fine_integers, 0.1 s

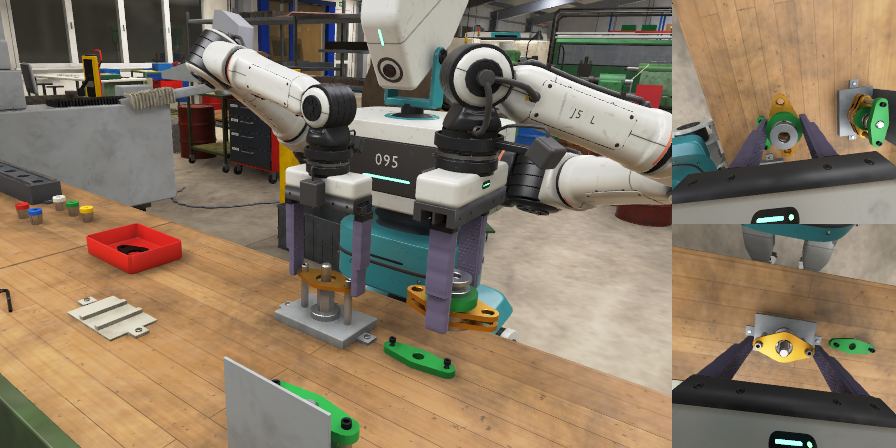R 349 28 83, 0 0 -100, -1 100 0, 111. L 421 271 138, 0 0 -100, 100 0 0, 58. Base. Camera 934 496 418, -75 -58 -32, -62 79 2
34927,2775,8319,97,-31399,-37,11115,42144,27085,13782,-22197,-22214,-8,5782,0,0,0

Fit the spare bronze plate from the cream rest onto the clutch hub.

34924,2774,7835,91,-31411,-61,10116,42106,27062,14070,-22217,-22205,-41,4762,2,-2,0
